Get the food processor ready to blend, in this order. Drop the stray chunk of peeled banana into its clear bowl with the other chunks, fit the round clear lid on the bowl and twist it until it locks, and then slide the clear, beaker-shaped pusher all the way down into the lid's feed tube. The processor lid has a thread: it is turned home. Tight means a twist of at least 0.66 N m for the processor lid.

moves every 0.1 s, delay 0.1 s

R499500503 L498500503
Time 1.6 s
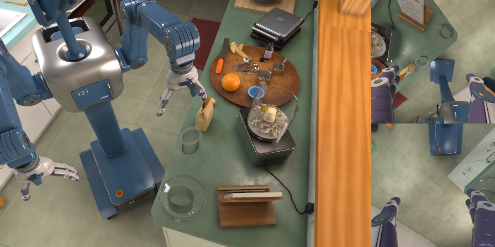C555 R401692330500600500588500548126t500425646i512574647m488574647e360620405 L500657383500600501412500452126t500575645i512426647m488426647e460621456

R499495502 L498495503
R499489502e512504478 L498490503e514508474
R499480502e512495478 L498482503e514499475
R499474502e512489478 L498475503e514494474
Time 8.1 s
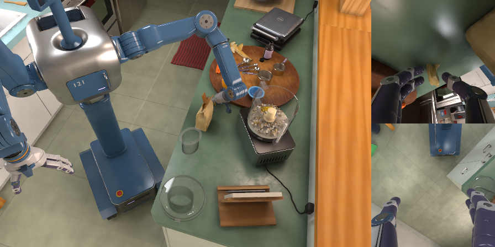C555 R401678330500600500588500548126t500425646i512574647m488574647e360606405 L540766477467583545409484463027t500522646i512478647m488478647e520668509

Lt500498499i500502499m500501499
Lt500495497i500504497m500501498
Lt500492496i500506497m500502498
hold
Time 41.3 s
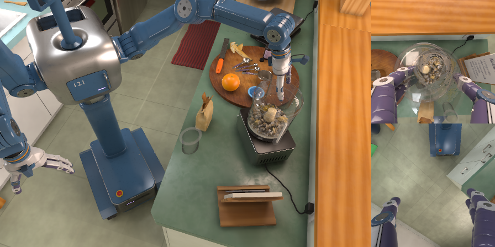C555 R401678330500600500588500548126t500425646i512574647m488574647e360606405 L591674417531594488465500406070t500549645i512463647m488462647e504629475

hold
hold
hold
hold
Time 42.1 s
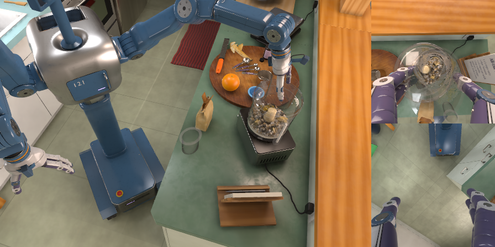C555 R401678330500600500588500548126t500425646i512574647m488574647e360606405 L591674417531594488465500406070t500549645i512463647m488462647e504629475

hold
hold
hold
hold
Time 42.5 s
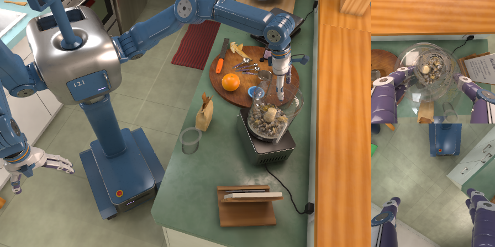C555 R401678330500600500588500548126t500425646i512574647m488574647e360606405 L591674417531594488465500406070t500549645i512463647m488462647e504629475

hold
hold
hold
hold
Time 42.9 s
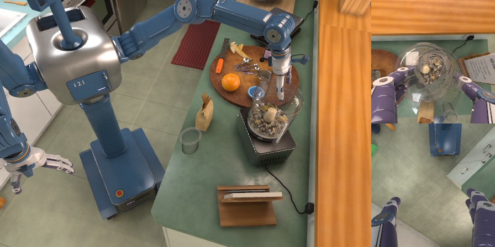C555 R401678330500600500588500548126t500425646i512574647m488574647e360606405 L591674417531594488465500406070t500549645i512463647m488462647e504629475

hold
hold
hold
hold
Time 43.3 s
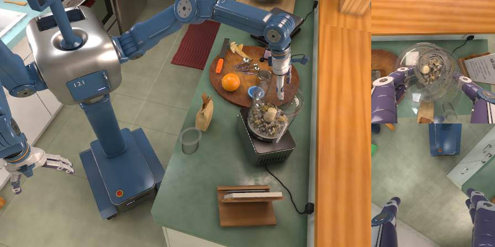C555 R401678330500600500588500548126t500425646i512574647m488574647e360606405 L591674417531594488465500406070t500549645i512463647m488462647e504629475

hold
hold
hold
hold
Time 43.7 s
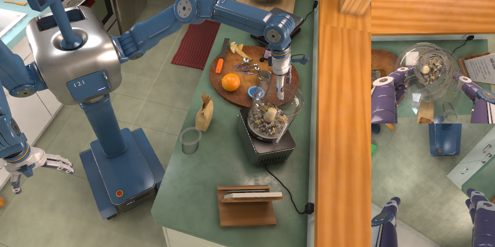C555 R401678330500600500588500548126t500425646i512574647m488574647e360606405 L591674417531594488465500406070t500549645i512463647m488462647e504629475

hold
hold
hold
L495500507501500499500
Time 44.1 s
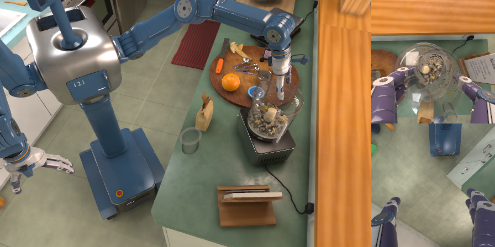C555 R401678330500600500588500548126t500425646i512574647m488574647e360606405 L591674417531594488465500406070t500549645i512463647m488462647e504629475

L495501507
L495503507501499499500
L495504506501499498500
L495505506
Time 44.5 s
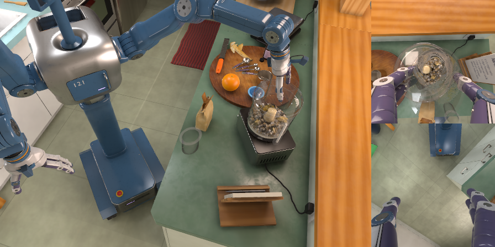C555 R401678330500600500588500548126t500425646i512574647m488574647e360606405 L591675417533594490465502406070t500549645i512463647m488462647e504628476

L495505506501499499500
L496505507
L496505506
L496505506
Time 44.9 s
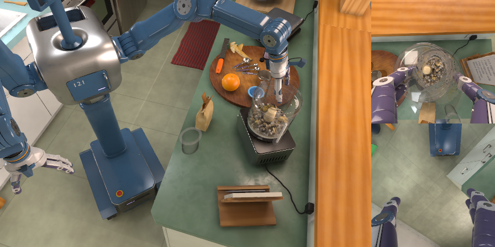C555 R401678330500600500588500548126t500425646i512574647m488574647e360606405 L590678417534594490465503406070t500549645i512463647m488462647e504628477

L496505506
L496504506
L496503506
L496502506
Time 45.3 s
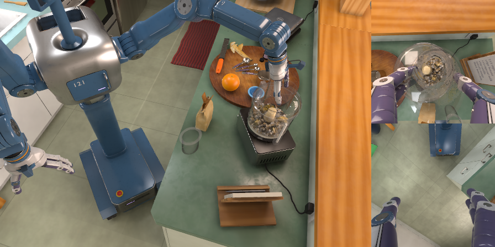C555 R401678330500600500588500548126t500425646i512574647m488574647e360606405 L590680417534594490465503406070t500549645i512463647m488462647e504628478

L496502506
L496502506
hold
hold
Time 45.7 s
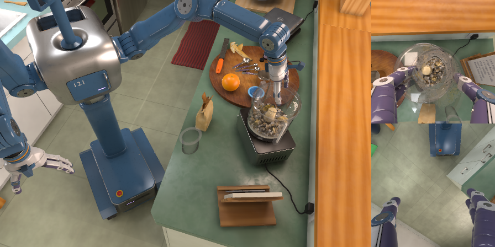C555 R401678330500600500588500548126t500425646i512574647m488574647e360606405 L591680417534594490465503406070t500549645i512463647m488462647e504629478

R498500503 L496499506
hold
Li500528492m500530492
hold
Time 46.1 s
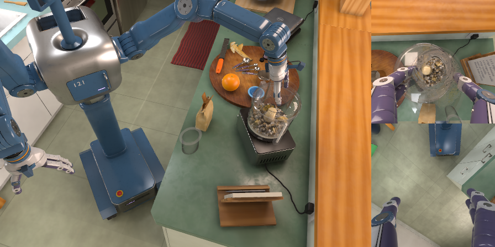C555 R401678330500600500588500548126t500425646i512574647m488574647e360606405 L591680417534594490465503406070t500549645i512463647m488462647e504629478

hold
hold
hold
L495499506500502500500
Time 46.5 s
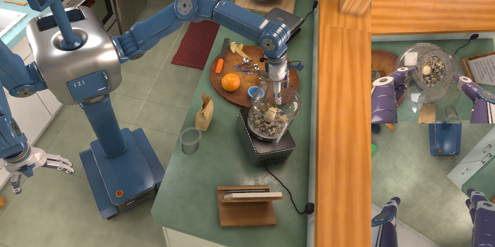C555 R401678330500600500588500548126t500425646i512574647m488574647e360606405 L591680417534594490465503406070t500549645i512463647m488462647e504629478

L494499507500506500500
L493499508500510500500
L493499509500512500500
L493499509499514500500
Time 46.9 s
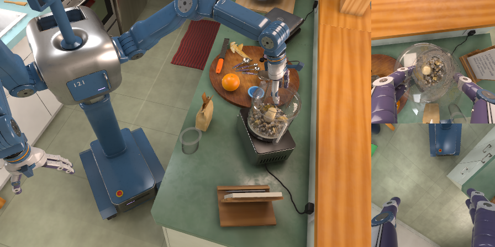C555 R401678330500600500588500548126t500425646i512574647m488574647e360606405 L590680418532594486453503412070t500549645i512463647m488462647e505628481

L493499509499514501500
L494499509500512501500
L494499508500510500500
L495499507500507500500
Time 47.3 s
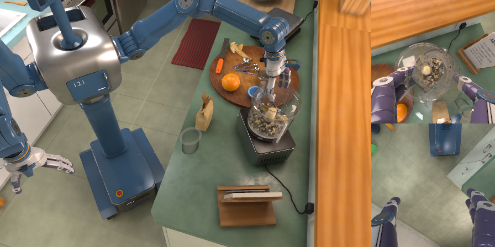C555 R401678330500600500588500548126t500425646i512574647m488574647e360606405 L588680418529594480437503422070t500549645i512463647m488462647e505629485

L495499507500505500500
L496499507500503500500
L496499507500503500500
L496499507500503501500
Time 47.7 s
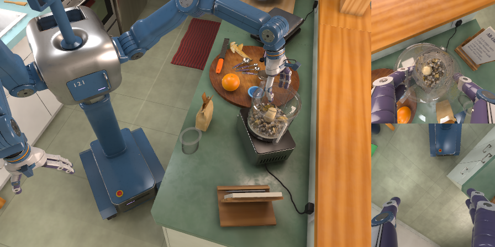C555 R401678330500600500588500548126t500425646i512574647m488574647e360606405 L588680419527594478432503427070t500549645i512463647m488462647e505629487

L496499507500503500500
L495499507500503500500
L495499507500503500500
L496499507500503500500
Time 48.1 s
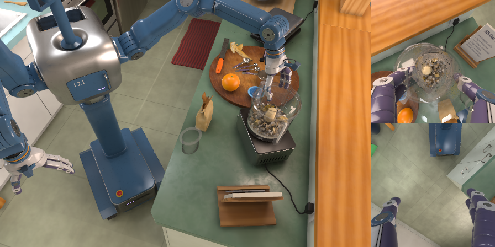C555 R401678330500600500588500548126t500425646i512574647m488574647e360606405 L588680419526594476428502431070t500549645i512463646m488462647e506629488

L496499506500503500500
L496499506500503500500
L496499507500503500500
L496499507500503500500
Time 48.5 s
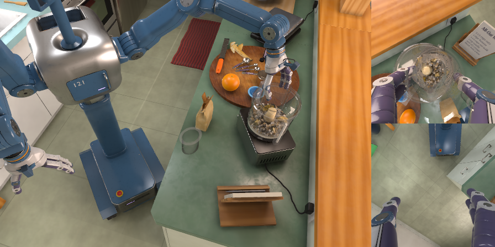C555 R401678330500600500588500548126t500425646i512574647m488574647e360606405 L588680420525594475424502435070t500549645i512463647m488462647e506630488

L495499507500502500500
L495499507500502500500
L496499507500503500500
L496499507500503501500
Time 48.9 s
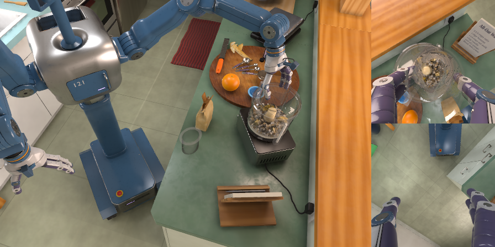C555 R401678330500600500588500548126t500425646i512574647m488574647e360606405 L587680420524593474421502438070t500549645i512463647m488462647e506630489

L496500507500503501500
L495500506500503500500
L495500506500503500500
hold
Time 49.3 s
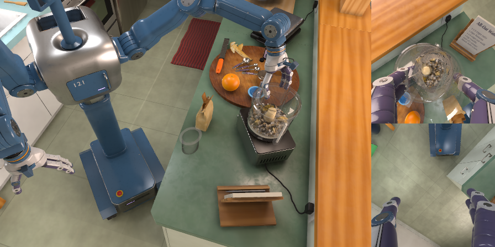C555 R401678330500600500588500548126t500425646i512574647m488574647e360606405 L587680420522594472418502442070t500549645i512463647m488462647e507630490

hold
L496499506
hold
hold
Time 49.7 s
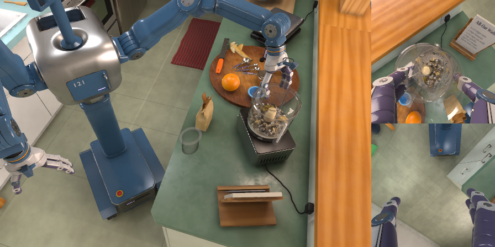C555 R401678330500600500588500548126t500425646i512574647m488574647e360606405 L587680420522594472418502443070t500549645i512463646m488462647e507630489

hold
hold
hold
hold
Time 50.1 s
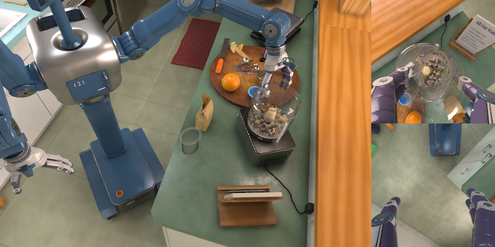C555 R401678330500600500588500548126t500425646i512574647m488574647e360606405 L587680420522594472418502443070t500549645i512463647m488462647e507630489

hold
hold
hold
hold
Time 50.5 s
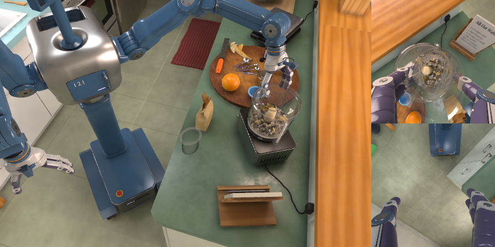C555 R401678330500600500588500548126t500425646i512574647m488574647e360606405 L587680420522594472418502443070t500549645i512463647m488462647e507630489

hold
hold
hold
hold
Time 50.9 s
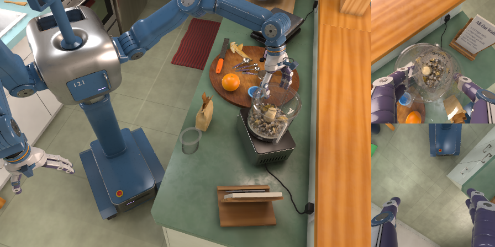C555 R401678330500600500588500548126t500425646i512574647m488574647e360606405 L587680420522594472418502443070t500549645i512463647m488462647e507630489

hold
hold
hold
hold
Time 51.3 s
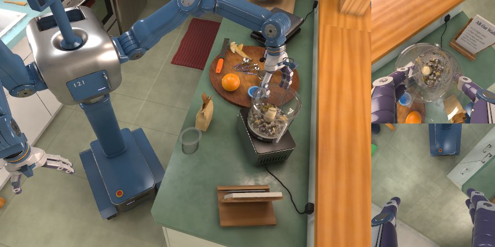C555 R401678330500600500588500548126t500425646i512574647m488574647e360606405 L587680420522594472418502443070t500549645i512463647m488462647e507630489

hold
hold
hold
hold
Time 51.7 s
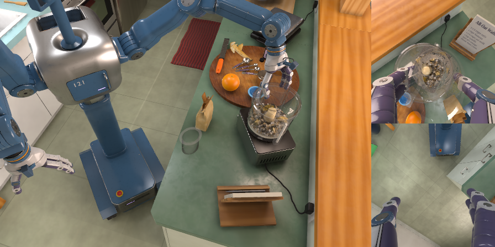C555 R401678330500600500588500548126t500425646i512574647m488574647e360606405 L587680420522594472418502443070t500549645i512463647m488462647e507630489

hold
hold
hold
hold
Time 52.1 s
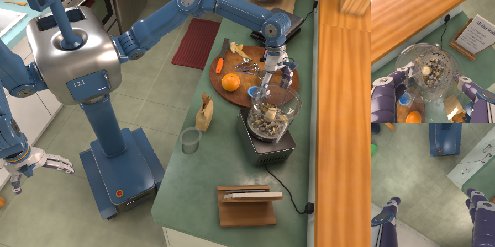C555 R401678330500600500588500548126t500425646i512574647m488574647e360606405 L587680420522594472418502443070t500549645i512463647m488462647e507630489

hold
hold
hold
hold
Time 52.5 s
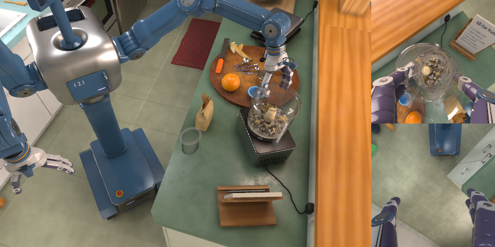C555 R401678330500600500588500548126t500425646i512574647m488574647e360606405 L587680420522594472418502443070t500549645i512463647m488462647e507630489

hold
hold
hold
hold
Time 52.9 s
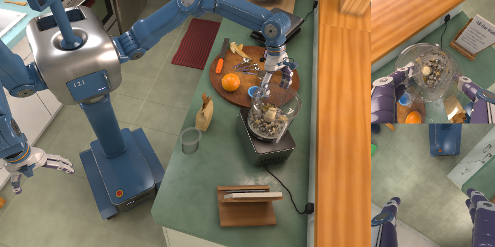C555 R401678330500600500588500548126t500425646i512574647m488574647e360606405 L587680420522594472418502443070t500549645i512463647m488462647e507630489

hold
hold
hold
hold
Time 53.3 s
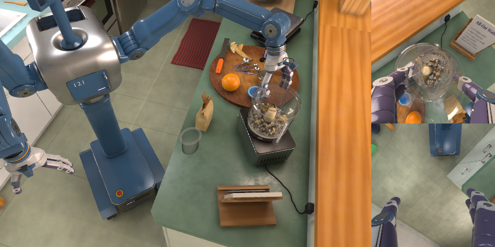C555 R401678330500600500588500548126t500425646i512574647m488574647e360606405 L587680420522594472418502443070t500549645i512463647m488462647e507630489

hold
L496500506500500500500
L496501506500501500500
L495501507500503500500
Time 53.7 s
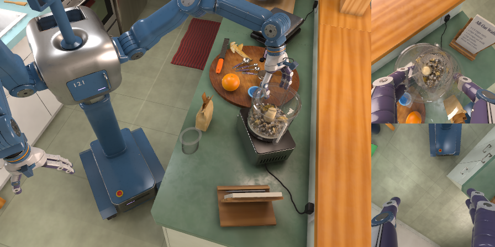C555 R401678330500600500588500548126t500425646i512574647m488574647e360606405 L587680420522594472417502444070t500549645i512463647m488462647e507630490

L495501508500504500500
L495500508500505500500
L496500508500505501500
L496500508499506501500
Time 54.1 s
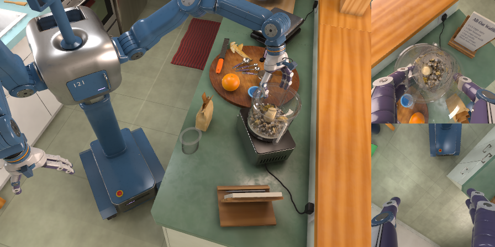C555 R401678330500600500588500548126t500425646i512574647m488574647e360606405 L587681421520594471413502450070t500549645i512463646m488462647e507631490

L496500508499506501500
L495500509500505500500
L494499509500505500500
L494500509500506500500
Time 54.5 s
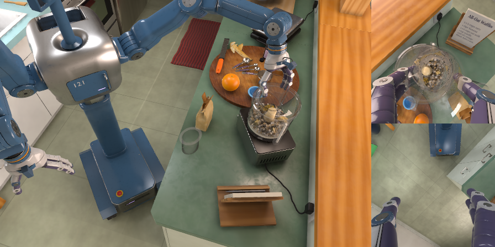C555 R401679329500600501588500548126t500425646i512574647m488574647e360606405 L587681421517593469410502457070t500549645i512463646m488462646e508632491

L495500509500506500500
L495499510499506500500
L495499509499506500500
L495499509500506500500
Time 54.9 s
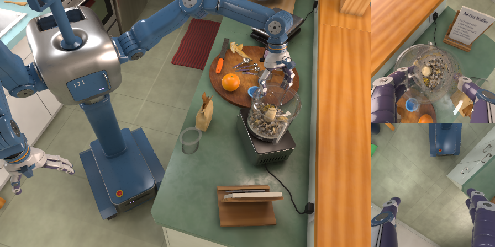C555 R401679329500600501588500548126t500425646i512574647m488574647e360606405 L587681422514593467406502465070t500549645i512463646m488462646e508633491

L495499510500506500500
L495499509500505500500
L495499509500505500500
L495499509500504500500
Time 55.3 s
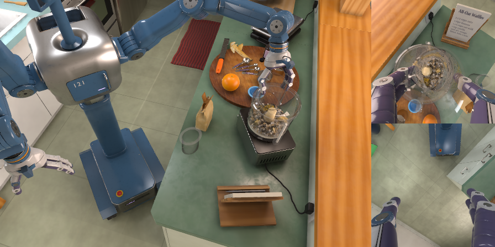C555 R401679329500600501588500548126t500425646i512574647m488574647e360606405 L586681422512593466404502472070t500549645i512463646m488462646e509633490

L495500509499504500500
L495500509499504500500
L495499509500504500500
L495499509500505500500
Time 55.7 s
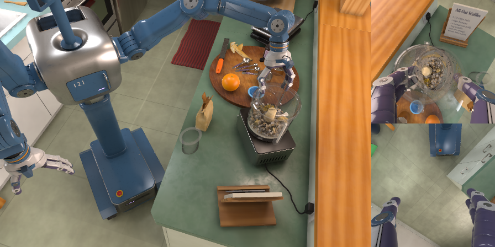C555 R401679329500600500588500548126t500425646i512574647m488574647e360606405 L586681423510593465403502477070t500549645i512463646m488462646e509634490

L495499509500505500500
L495500509500504500500
L495500509500504500500
hold
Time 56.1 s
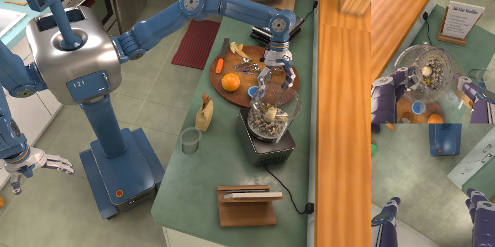C555 R401679329500600501588500548126t500425646i512574647m488574647e360606405 L586681423508593465402502482070t500549645i512463646m488462646e509634489

L495499509499503500500
hold
L495500508500501500500
L495500508500501500500
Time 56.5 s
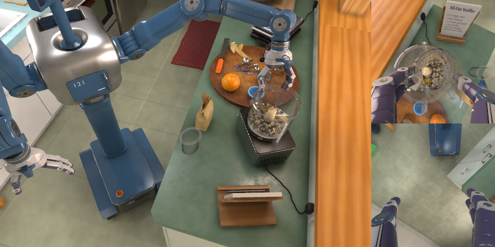C555 R401679329500600500588500548126t500425646i512574647m488574647e360606405 L586681423507593464401502485070t500549645i512463646m488462646e510634489

hold
L495500508500501501500
L495499508500502501500
L495499508500503500500
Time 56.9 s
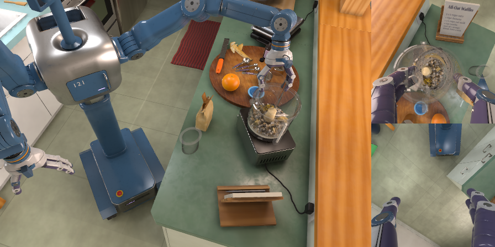C555 R401679329500600501588500548126t500425646i512574647m488574647e360606405 L586681423505593465401501488070t500549645i512463646m488462646e510635488

L495500509499503500500
L495500509499504500500
L495500510500505500500
R499499504 L495499507500499500500
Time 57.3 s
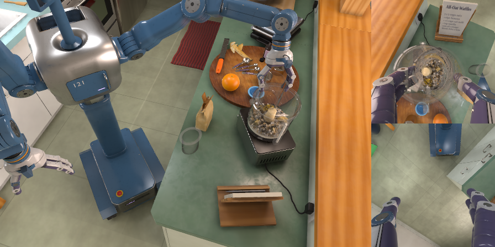C555 R401679329500600501588500548126t500425646i512574647m488574647e360606405 L586681423505593464400502491070t500550645i512463646m488462646e510635488

hold
hold
hold
hold
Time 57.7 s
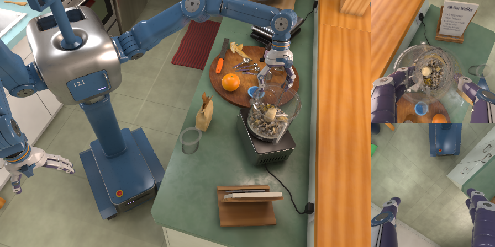C555 R401679330500600500588500548126t500425646i512574647m488574647e360606405 L586681423506593464401502489070t500550645i512464646m488462646e510635488

hold
L495497507
L495496507
hold
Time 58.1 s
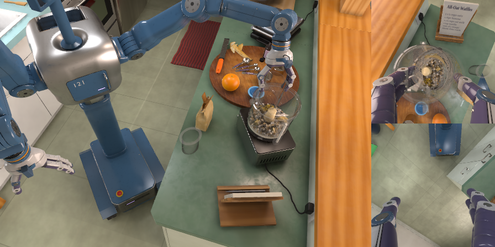C555 R401679330500600500588500548126t500425646i512574647m488574647e360606405 L586681423505593464401501489070t500550645i512464646m488462646e510635488

hold
hold
hold
hold
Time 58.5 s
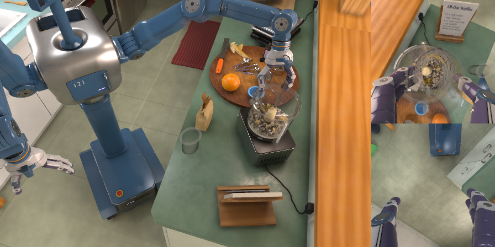C555 R401679330500600500588500548126t500425646i512574647m488574647e360606405 L586681423505593464401502489070t500550645i512464646m488462646e510635488

hold
hold
hold
hold
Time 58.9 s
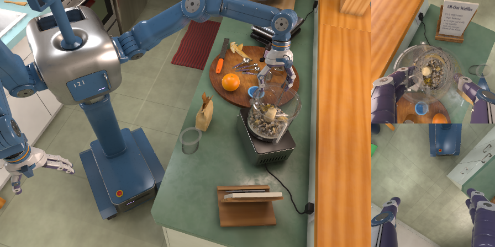C555 R401679330500600500588500548126t500425646i512574647m488574647e360606405 L586681423505593464401502489070t500550645i512464646m488462646e510635488

hold
hold
hold
hold
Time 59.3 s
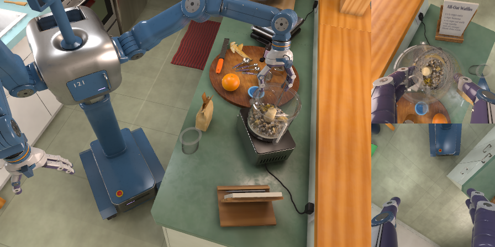C555 R401679330500600500588500548126t500425646i512574647m488574647e360606405 L586681423505593464401502489070t500550645i512464646m488462646e510635488

hold
hold
hold
hold
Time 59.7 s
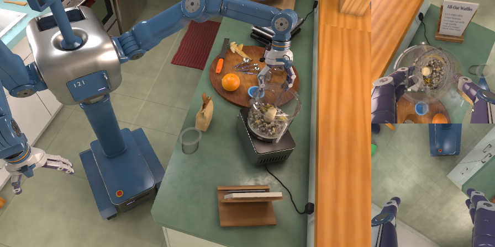C555 R401679330500600500588500548126t500425646i512574647m488574647e360606405 L586681423505593464401502489070t500550645i512464646m488462646e510635488

hold
hold
hold
hold
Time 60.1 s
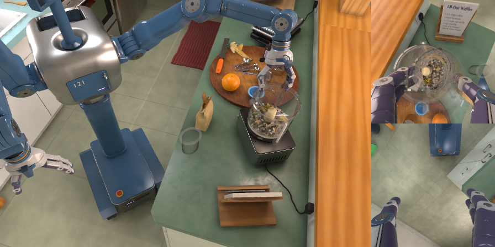C555 R401679330500600500588500548126t500425646i512574647m488574647e360606405 L586681423505593464401502489070t500550645i512464646m488462646e510635488

hold
hold
hold
hold
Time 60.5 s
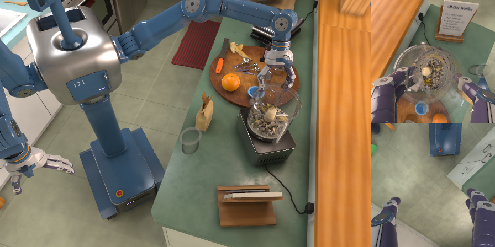C555 R401679330500600500588500548126t500425646i512574647m488574647e360606405 L586681423505593464401502489070t500550645i512464646m488462646e510635488

hold
hold
hold
hold
